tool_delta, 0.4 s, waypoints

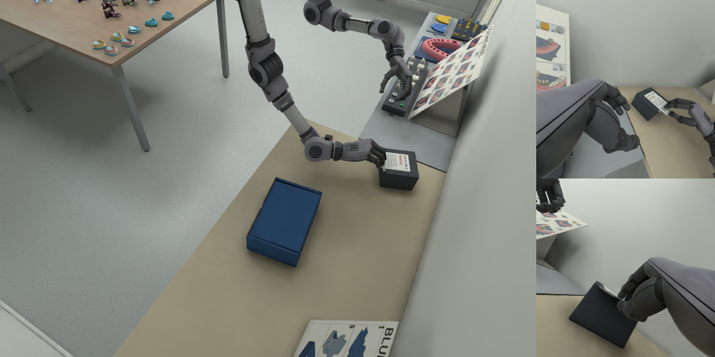R 402 866 768, 81 57 -11, 56 -82 -8, 2, tips 15 39 123, 21 55 126, 5 56 125, -11 53 122, -29 51 110. L 470 781 1012, -49 62 -62, -82 -8 56, 47, tips 15 -16 125, 23 -78 125, 5 -78 125, -14 -78 121, -35 -78 109. Base. Camera 944, 2 79 61, 100 -3 0

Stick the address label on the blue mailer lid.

R499518492501500500498t501509497i499492497m500495498r500497498l500500500 L506499507498498515495t500498500i500501500m500501500r500500500l500501500 B500500500
